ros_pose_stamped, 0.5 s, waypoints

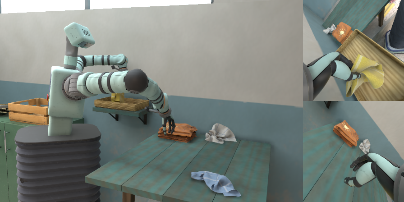R 499 -218 934, 0 0 -100, 83 55 0, 31, tips 13 18 105, 18 61 105, 3 61 106. L 418 437 1078, -32 31 -90, -64 63 44, 0, tips 12 -29 106, 18 -41 105, 4 -41 106. Base. Camera -67 -1502 1324, 34 93 -16, 94 -34 3
right_pose: {position: {x: 0.4988, y: -0.2181, z: 0.9336}, orientation: {x: 0.473, y: 0.881, z: 0.002, w: 0.000}}
right_gripper: {position: 0.0308}
right_thumb: {thumb_x: 0.0126, thumb_y: 0.0176, thumb_z: 0.1045}
right_index: {index_x: 0.0180, index_y: 0.0610, index_z: 0.1053}
right_middle: {middle_x: 0.0031, middle_y: 0.0610, middle_z: 0.1058}
left_pose: {position: {x: 0.4178, y: 0.4371, z: 1.0780}, orientation: {x: 0.379, y: -0.897, z: -0.208, w: 0.088}}
left_gripper: {position: 0.0000}
left_thumb: {thumb_x: 0.0121, thumb_y: -0.0289, thumb_z: 0.1056}
left_index: {index_x: 0.0183, index_y: -0.0410, index_z: 0.1052}
left_middle: {middle_x: 0.0039, middle_y: -0.0407, middle_z: 0.1063}
base: {forward: 0.0000, left: 0.0000, turn_left: 0.000}

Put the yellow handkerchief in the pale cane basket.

right_pose: {position: {x: 0.4987, y: -0.2181, z: 0.9336}, orientation: {x: 0.473, y: 0.881, z: 0.002, w: 0.000}}
right_gripper: {position: 0.0303}
right_thumb: {thumb_x: 0.0125, thumb_y: 0.0173, thumb_z: 0.1045}
right_index: {index_x: 0.0179, index_y: 0.0605, index_z: 0.1054}
right_middle: {middle_x: 0.0031, middle_y: 0.0605, middle_z: 0.1057}
left_pose: {position: {x: 0.4291, y: 0.4262, z: 1.0676}, orientation: {x: 0.377, y: -0.894, z: -0.222, w: 0.092}}
left_thumb: {thumb_x: 0.0131, thumb_y: -0.0421, thumb_z: 0.1018}
left_index: {index_x: 0.0172, index_y: -0.0345, index_z: 0.1026}
left_middle: {middle_x: 0.0041, middle_y: -0.0361, middle_z: 0.1039}
base: {forward: -0.0001, left: -0.0001, turn_left: 0.001}
